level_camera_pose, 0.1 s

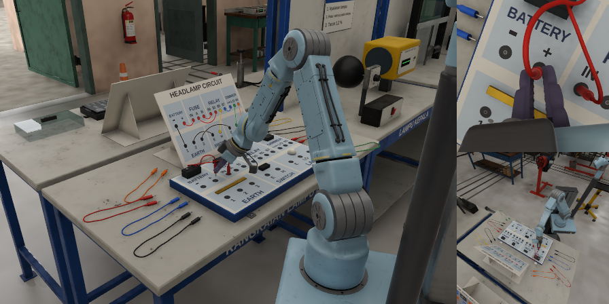R -34 615 1154, -59 80 8, 14 1 99, 10. Base. Camera 666, 0 43 90, 100 0 0
R491654539441580508514501599010 B500500500

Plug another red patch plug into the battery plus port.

R491656538441580508514501599000
